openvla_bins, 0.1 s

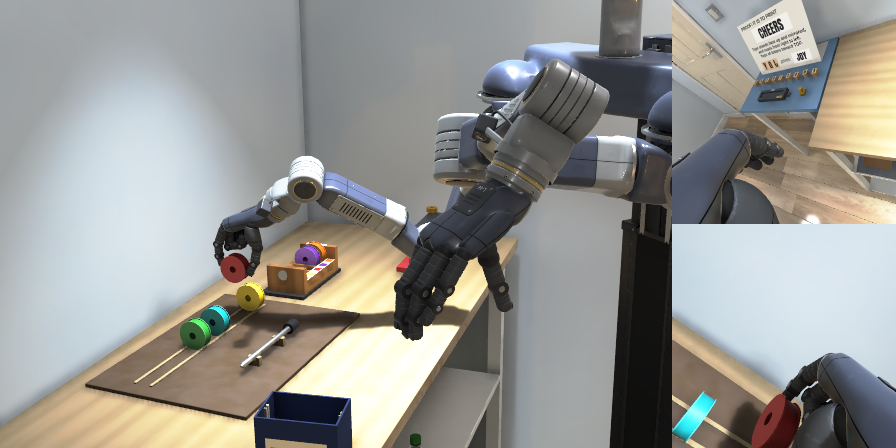R -197 79 1720, -16 92 36, -90 -29 33, 33, tips 15 13 124, 15 77 125, 6 45 62, -10 42 56, -22 42 51. L 123 89 903, 3 96 28, 92 -14 36, 96, tips 15 12 123, 21 -106 124, 4 -106 125, -13 -107 122, -28 -104 102. Base. Camera 682, -3 -96 -28

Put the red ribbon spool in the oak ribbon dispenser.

137 123 144 125 129 123 48 128 128 128 128 128 128 128 128 128 128 128 128 128 128 128 128 128 128 128 128 128 255 128 128 128 128 128 128 128 128 128 128 128 128 128 128 128 128 128 128
